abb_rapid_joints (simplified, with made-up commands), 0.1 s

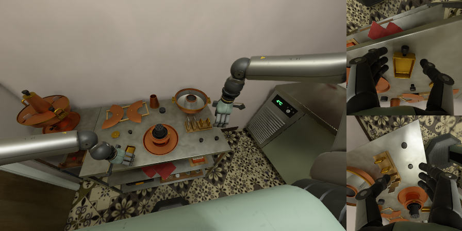R joints 119 53 -130 106 -69 12 -25, 507 -339 214, 0 1 -100, -96 28 0, 64, tips 0 -41 145, 23 40 147, 0 40 146, -23 39 146. L joints 85 52 -121 118 -49 -27 37, 442 232 38, 21 -8 -97, 34 94 0, 73, tips 0 46 145, 23 -44 147, 0 -45 147, -23 -45 147. Torso joints 806. Base. Head -10 48. Camera 132 -14 730, 65 -11 -75, -17 -99 0
T_ROB_R: MoveAbsJ [119.1,53.0,-130.2,106.2,-69.0,12.2,-24.5], v10, fine, tool0;
T_ROB_R: g_MoveTo 63.7;
T_ROB_R: Set_thumb [0.0,-41.1,144.8];
T_ROB_R: Set_index [23.0,39.6,146.6];
T_ROB_R: Set_middle [0.0,40.3,146.4];
T_ROB_R: Set_ring [-23.0,39.4,146.2];
T_ROB_L: MoveAbsJ [84.8,52.5,-120.8,117.9,-48.5,-26.6,36.9], v10, fine, tool0;
T_ROB_L: g_MoveTo 73.1;
T_ROB_L: Set_thumb [0.0,46.0,145.2];
T_ROB_L: Set_index [23.0,-44.4,146.7];
T_ROB_L: Set_middle [0.0,-44.8,146.8];
T_ROB_L: Set_ring [-23.0,-44.7,146.6];
Set_torso [805.6];
Set_base [0.0,0.0,0.0];
Set_head [-9.9,48.4];

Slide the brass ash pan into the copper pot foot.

T_ROB_R: g_MoveTo 64.1;
T_ROB_R: Set_thumb [0.0,-41.9,144.8];
T_ROB_R: Set_middle [0.0,40.8,146.8];
T_ROB_R: Set_ring [-23.0,39.7,146.2];
T_ROB_L: MoveAbsJ [83.2,52.0,-121.0,116.5,-46.8,-27.3,35.5], v100, fine, tool0;
T_ROB_L: g_MoveTo 73.8;
T_ROB_L: Set_thumb [0.0,46.4,145.2];
T_ROB_L: Set_index [23.0,-44.8,146.7];
T_ROB_L: Set_middle [0.0,-45.2,146.8];
T_ROB_L: Set_ring [-23.0,-44.6,146.6];
